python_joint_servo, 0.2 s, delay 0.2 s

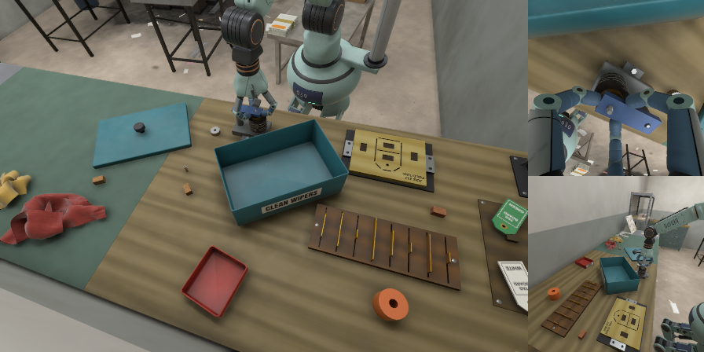R joints -2 9 105 0 55 76, 430 18 79, -1 0 -100, 29 -96 0, 36, tips 0 -31 133, 21 11 132, -20 11 132. Torso joints 167. Base. Camera 872 392 619, -42 -34 -84, -56 83 -6
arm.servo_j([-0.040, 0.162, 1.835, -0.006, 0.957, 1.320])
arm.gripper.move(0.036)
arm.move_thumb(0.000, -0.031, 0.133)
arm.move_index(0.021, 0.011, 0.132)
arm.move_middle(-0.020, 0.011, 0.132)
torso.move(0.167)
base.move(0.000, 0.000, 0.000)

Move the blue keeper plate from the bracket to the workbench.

arm.servo_j([-0.040, 0.125, 1.790, -0.008, 1.037, 1.322])
arm.gripper.move(0.020)
arm.move_thumb(0.000, -0.022, 0.129)
arm.move_index(0.010, 0.006, 0.125)
arm.move_middle(-0.010, 0.006, 0.125)
